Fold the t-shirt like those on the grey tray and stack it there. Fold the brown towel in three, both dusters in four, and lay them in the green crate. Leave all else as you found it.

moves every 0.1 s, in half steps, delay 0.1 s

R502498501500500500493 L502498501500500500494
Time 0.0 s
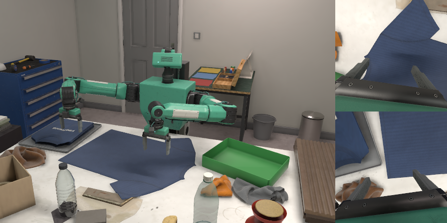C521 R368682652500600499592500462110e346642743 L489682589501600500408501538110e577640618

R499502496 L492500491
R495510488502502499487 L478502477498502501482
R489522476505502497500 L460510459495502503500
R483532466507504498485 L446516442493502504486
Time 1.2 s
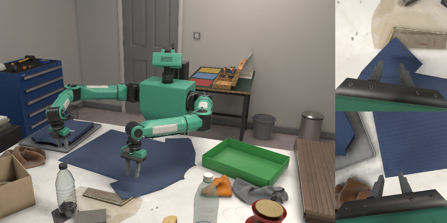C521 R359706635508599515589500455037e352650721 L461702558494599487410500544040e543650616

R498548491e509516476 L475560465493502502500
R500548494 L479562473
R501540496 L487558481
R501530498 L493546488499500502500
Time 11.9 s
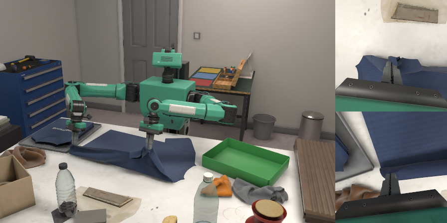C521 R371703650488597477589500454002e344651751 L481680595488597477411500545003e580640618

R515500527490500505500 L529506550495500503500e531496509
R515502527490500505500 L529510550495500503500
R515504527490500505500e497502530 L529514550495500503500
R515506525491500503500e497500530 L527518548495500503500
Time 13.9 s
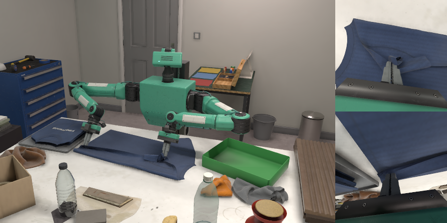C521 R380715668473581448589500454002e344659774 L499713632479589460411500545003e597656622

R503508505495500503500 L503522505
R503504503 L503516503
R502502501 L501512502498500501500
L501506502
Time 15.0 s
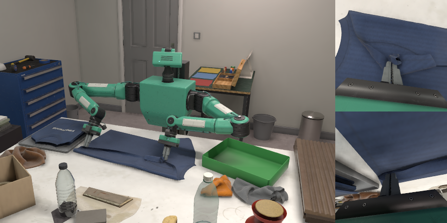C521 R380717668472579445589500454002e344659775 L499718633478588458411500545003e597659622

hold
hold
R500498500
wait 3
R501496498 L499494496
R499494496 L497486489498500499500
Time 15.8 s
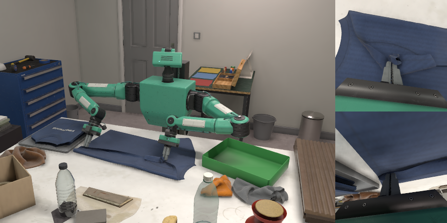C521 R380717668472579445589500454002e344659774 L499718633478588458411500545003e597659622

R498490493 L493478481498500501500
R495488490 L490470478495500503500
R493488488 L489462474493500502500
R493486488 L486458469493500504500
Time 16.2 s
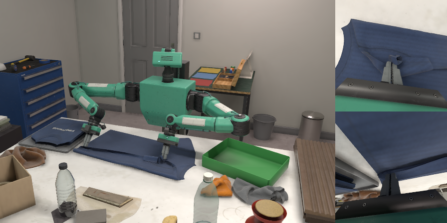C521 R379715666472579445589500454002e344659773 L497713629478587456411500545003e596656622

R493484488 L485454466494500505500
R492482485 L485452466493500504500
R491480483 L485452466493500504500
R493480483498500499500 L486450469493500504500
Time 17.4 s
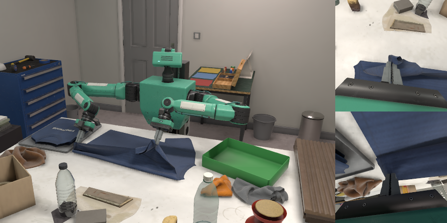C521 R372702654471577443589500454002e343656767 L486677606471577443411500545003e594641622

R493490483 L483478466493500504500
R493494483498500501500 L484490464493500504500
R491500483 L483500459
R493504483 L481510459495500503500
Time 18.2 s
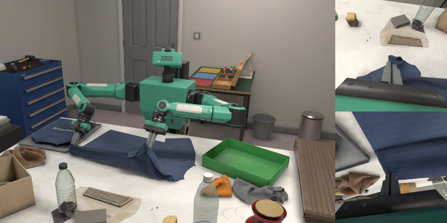C521 R368703646471576443589500454002e343656762 L478680589468571437411500545003e588645620

R502504501 L501512498
R506502508 L507512512
R509504513 L514516523502500501500
R509506517 L518520530502500499500
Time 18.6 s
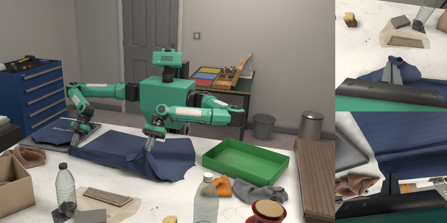C521 R369704647471576443589500454002e343657762 L478683590468571437411500545003e589647620

R509508517 L519526535503500497500
R511510520 L518530537e508506502
R511512520 L520530537502500499500
R511510520 L522530538504500499500
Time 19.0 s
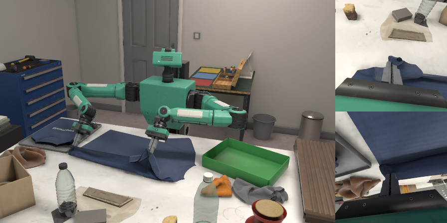C521 R371707651471576442589500454002e343658765 L483690598469573439411500545003e592648620

R513510520 L520532537504500499500
R513510520 L520534537502500499500
R511512520e498498508 L520534537505500497500
R511512520 L520536537507500496500
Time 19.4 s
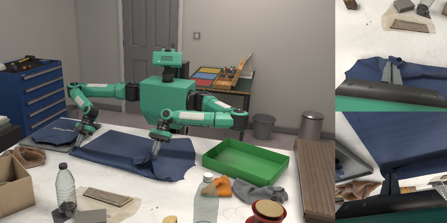C521 R373709655471576442589500454002e343658768 L486696605469574441411500546003e595652621

R511512520 L520536537507500496500
R511514520 L518536537507500496500
R511514520 L518536539507500496500
R513512520 L520536539507500496500
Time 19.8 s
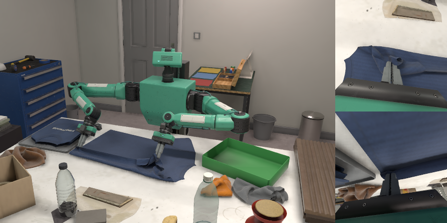C521 R375713659471576442589500454002e343659770 L490705613472579445411500545003e596655621

R513510520 L520536539507500496500
R511510518 L520534539507500496500
R511510518 L520530537507500496500
R511506518 L518526537507500496500
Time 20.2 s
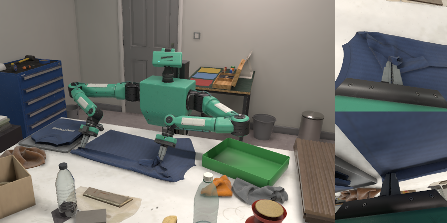C521 R377716663471576442589500454002e344660773 L494713622474582449411500546003e597659622

R509504517 L517522532507500496500
R510504516 L514518529505500497500
R507502511 L512512522505500497500e500502500
R506500508 L510508516e502500501
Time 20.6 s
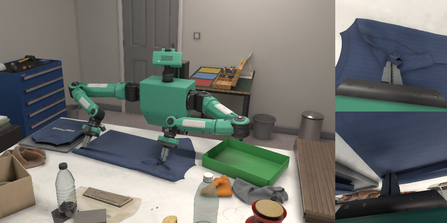C521 R379717666471576442589500454002e344660775 L497717629476585453411500546003e597660622

L506504508e500496500
Le500502500
hold
hold
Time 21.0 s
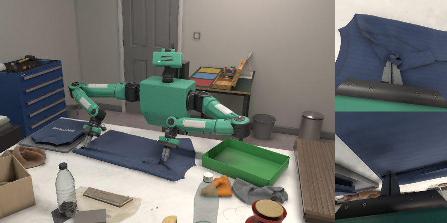C521 R380717667471576442589500454002e344660775 L498718630477586454411500546003e597660622

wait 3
L499500502
hold
hold
L502500501
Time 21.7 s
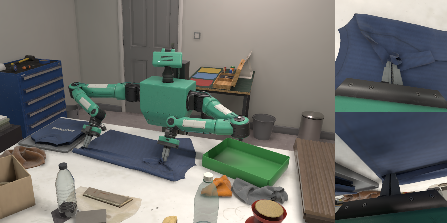C521 R380717667471576442589500454002e344660775 L498718630477586454411500546003e597661622

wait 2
R497498503500500500512 L502498501500500500511
R490500505500500500526 L502500501500500500525
R489498507
R489498509500500500510 L501498502500500500519
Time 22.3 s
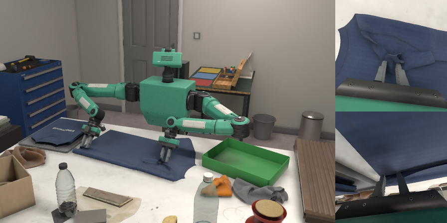C521 R378717668471576443589500454028e344660777 L498719630477586454411500546028e597661622

R493498510 L503498505
R497498511 L504498507
R501498511502500501500 L506498508
R505498510502500499500 L505498510
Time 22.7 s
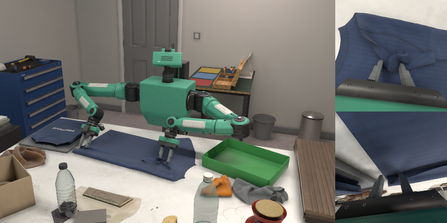C521 R377717670471577443589500454039e345660780 L499718631477586454411500546043e597661622

R509494513503500497500 L507496512502500499500
R509492517505500497500 L510492516504500499500
R509492519507500498500 L509488517504500499500
R511488518507500498500 L509486517505500497500
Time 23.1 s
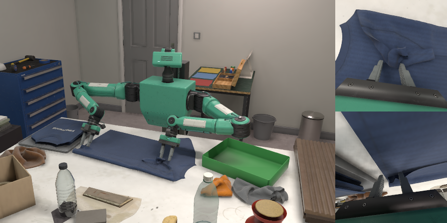C521 R378716674473580446589500454039e345660782 L500717635478588457411500546043e598660622

R511482518510500495500 L508482515507500496500
R509476517515500492500 L507474512510500495500
R508466515517500491500 L507464512512500493500
R508460515517500491497 L507458512512500493497
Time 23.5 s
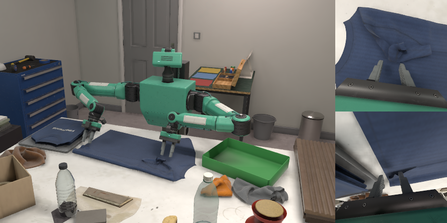C521 R380711677477586454589500454039e345658782 L502711637481591463411500546043e598656622

R508454515517500493500 L507452511512500493500
R509452513517500493500e496480484 L505450510512500493500e498466501
R507458511512500493500 L506458508510500495500e501466502
R506468508507500496500 L505470506507500498500e503480503
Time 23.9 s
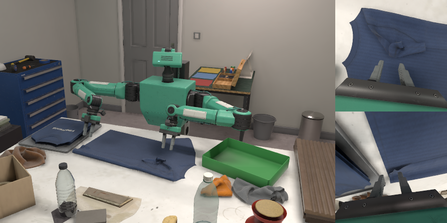C521 R382701680483592465589500454036e345655780 L503701639486595472411500546040e598648623

R505482506505500497500 L503484503
hold
hold
hold
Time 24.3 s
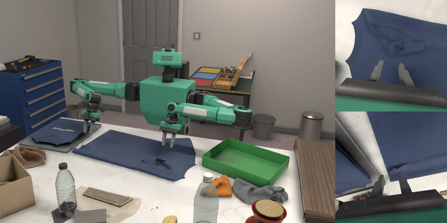C521 R382700680483593467589500454036e344654779 L503700639486595473411500546040e598648623

L488500492501500498504
L475500480505500497512
R500500500 L461502470507500496500
L453506463507500496508
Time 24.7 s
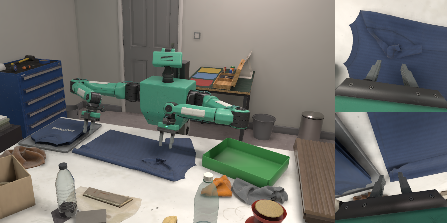C521 R382700680483593467589500454036e344654779 L497700635488596476411500546052e593648621

L450510458509500497500
L454514459509500497507
L458516460507500496500
L460520459507500496500
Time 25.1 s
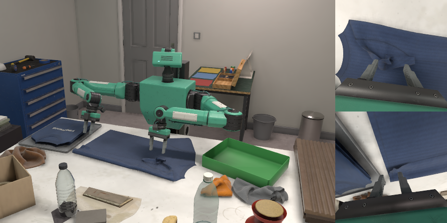C521 R382700680483593467589500454036e345654779 L486703625491598483411500546066e583650617

L463530457
L466540461500500500504e467516492
L477546472
L489546488
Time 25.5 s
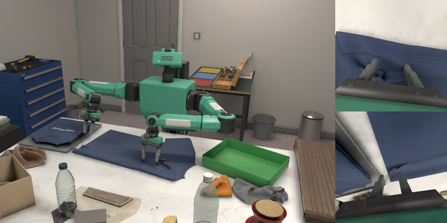C521 R382700680483593467589500454036e345654779 L479712617493599485411501546070e576654616

L499540502
L507530512
L509516517
L511504520
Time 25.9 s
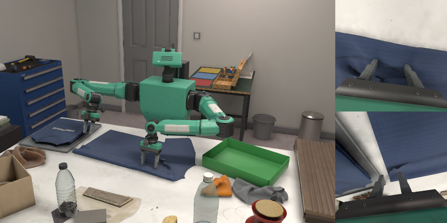C521 R382700680483593467589500454036e345654779 L479719619492598484411500546070e576657616

L513498525502500501500
L518498530
L519500533502500499500
L519500535
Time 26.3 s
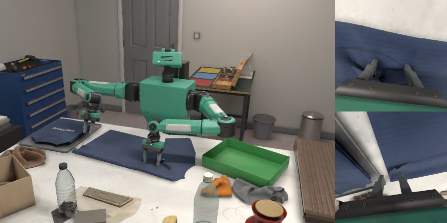C521 R382700680483593467589500454036e345654779 L482719625493599486411500545070e578658616

L516500536502500499500
L517500534
L519500533
L519498535502500499500
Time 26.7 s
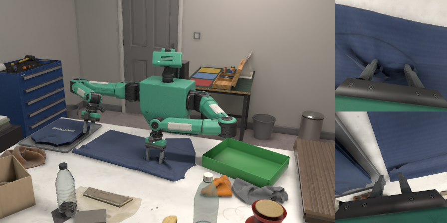C521 R382700680483593467589500454036e345654779 L486719632493599487411500545070e580658616

L519498535
L519500535502500499497
L519500535502500499490
L518498537502500499505e502496499
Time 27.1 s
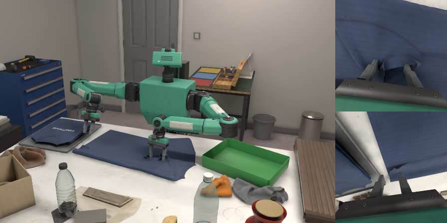C521 R382700680483593467589500454036e344654779 L490719640494599488411500545061e581659617

L517498534502500499509e502492501
L517498534
L517500534502500501500
L519498533502500499497
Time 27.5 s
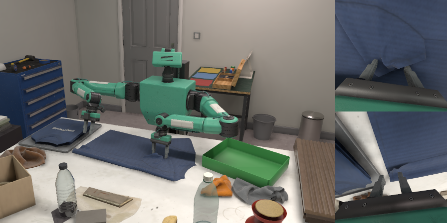C521 R382700680483593467589500454036e344654779 L493719647495599490411500546070e581658617

L519494533
L519490533
L520484531
L519478527500500500493
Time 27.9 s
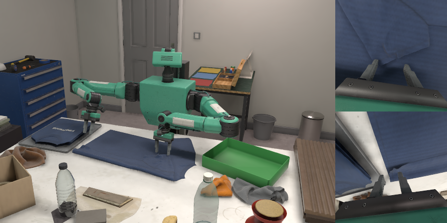C521 R382700680483593467589500454036e344654779 L497717654495599490411500545067e582657617

L518474518
L517472507500500500492
L516470503
L516470501500500500492
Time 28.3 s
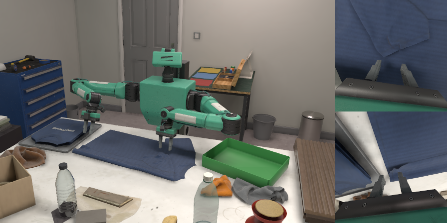C521 R382700680483593467589500454036e344654779 L501711657495599490411500546052e585654618

L517468499
L518468497502500501496
L516474496
L511480497
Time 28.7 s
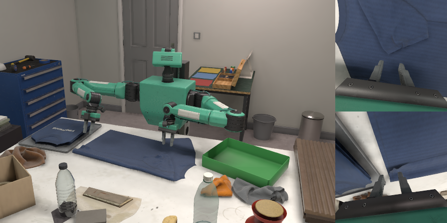C521 R382700680483593467589500454036e344654779 L504705656495599491411500545040e590650619

L506490500
hold
hold
B497500500
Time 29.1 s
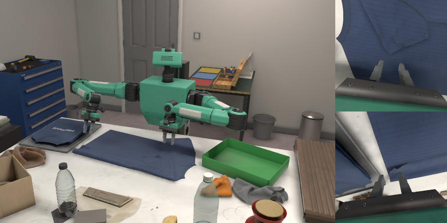C521 R382700680483593467589500454036e344654779 L504704655495599491411500545040e591650620

B488500500
B476500500
B464500500
B454500500
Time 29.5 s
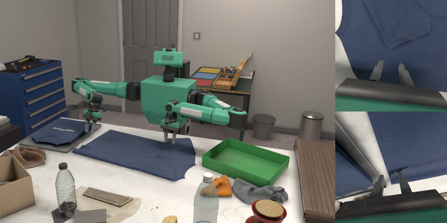C521 R385700689483593467589500454036e348654788 L508704664495600491411500546040e594650629

B446500500
B440500500
B438500500
B438500500
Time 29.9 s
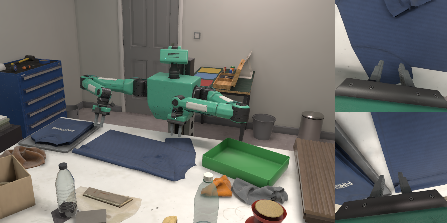C521 R395700713483593466589500454036e358654812 L518704688495599491411500546040e604650652

B439500500
B445500500
B453500500
B463500500
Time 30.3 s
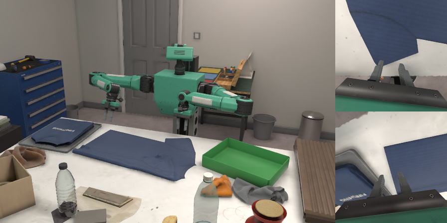C521 R405700736483593466589500454036e367654834 L527703711495599491411500545040e613650675

L501500498 B474500500
B486500500
hold
hold
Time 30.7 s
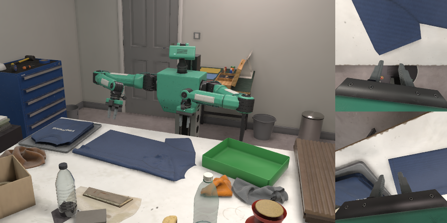C521 R407700742483593467589500454036e370654841 L530704717495599491411500545040e616650682

hold
hold
hold
hold
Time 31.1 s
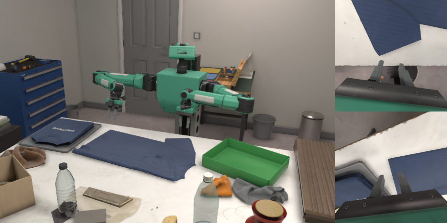C521 R407700742483593466589500454036e370654841 L530704718495599491411500545040e616650682

hold
R507512492505500497500 L508510488498500501497
R513526483512498493497 L516522474495498503493
R517538478517496493500 L518534468493496504500
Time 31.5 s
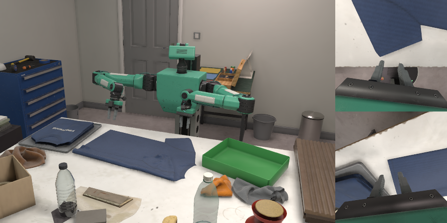C521 R409704739487595472589499455033e369654837 L532707714494599489410500545033e620652683

R515548479519498493500 L516540469493496504500
R509552484514498494500 L511544476495498503500
R503550489508498494500 L507546483495500503500
R502542492 L502538492498500501500
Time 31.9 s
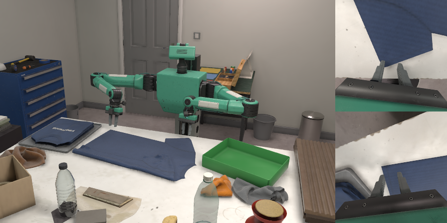C521 R410714736491598481590500457033e369656827 L534716709492599485410500544033e625658685

R501530496500500500500 L501526498500500500497
R502514499 L501514498
R502502501 L502504501
hold
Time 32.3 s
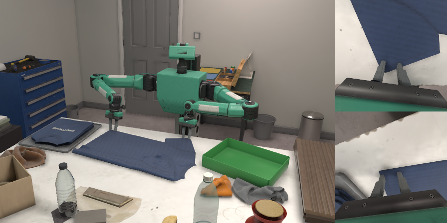C521 R410719735491598481590500457033e369657826 L534720708492599485410500544030e625660685

hold
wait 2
R502500501
R502502501 L500502500
R500504500 L500504500
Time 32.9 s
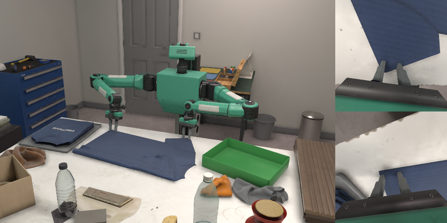C521 R410719735491598481590500457033e369657826 L534720708492599485410500544030e625660685

R500504500 L502504501
R500504500 L502504501
hold
R502504501 L500504500
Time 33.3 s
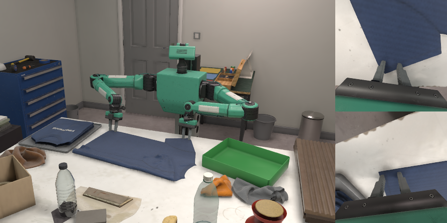C521 R410720735491598481590500457033e369658826 L534721708492599485410500544030e625661685

L500504500
L500504500
R500504500 L500506500
R502504501500500500494 L502504501500500500495
R504504499
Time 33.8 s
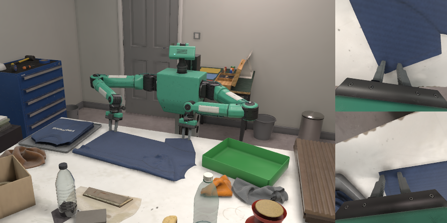C521 R410720735491598481590500457030e369658825 L534722708492599485410499544029e625661685

R505504497500500500494 L500504500500500500493
R507504498
R506502500501500498495 L502504501498500499494
R506504500
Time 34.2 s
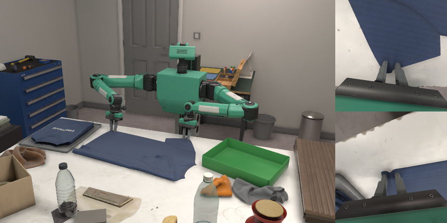C521 R411720734491598481590500456016e369658824 L533722708492599485410499544015e625661685

R507504498500500500494 L502504501500500500495
R507504498
R507504498498500499497 L502504501500498500497
R507504498
